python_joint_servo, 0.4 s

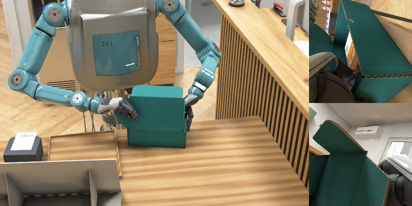R joints 28 37 -54 107 -12 -1 67, 473 -11 944, 37 72 -59, 54 35 76, 0, tips 12 47 122, 22 48 125, 4 54 125. L joints 16 39 -23 107 68 -55 -86, 470 189 847, 58 -7 -81, 9 100 -2, 5, tips 12 -32 124, 20 -50 124, 4 -54 125. Torso joints 330. Base. Camera 1937 -327 1913, -83 22 -52, 27 96 -1
right.servo_j([0.496, 0.650, -0.939, 1.862, -0.217, -0.011, 1.171])
right.gripper.move(0.000)
right.move_thumb(0.012, 0.047, 0.122)
right.move_index(0.022, 0.048, 0.125)
right.move_middle(0.004, 0.054, 0.125)
left.servo_j([0.277, 0.680, -0.396, 1.864, 1.182, -0.962, -1.494])
left.gripper.move(0.005)
left.move_thumb(0.012, -0.032, 0.124)
left.move_index(0.020, -0.050, 0.124)
left.move_middle(0.004, -0.054, 0.125)
torso.move(0.330)
base.move(0.000, 0.000, 0.000)

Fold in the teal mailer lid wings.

right.servo_j([0.610, 0.811, -1.037, 1.849, -0.157, 0.134, 1.232])
right.gripper.move(0.001)
right.move_thumb(0.014, 0.045, 0.122)
right.move_index(0.022, 0.049, 0.126)
right.move_middle(0.004, 0.055, 0.126)
left.servo_j([0.277, 0.674, -0.399, 1.857, 1.174, -0.960, -1.487])
left.gripper.move(0.000)
left.move_thumb(0.022, -0.066, 0.108)
left.move_index(0.019, -0.040, 0.120)
left.move_middle(0.005, -0.039, 0.117)
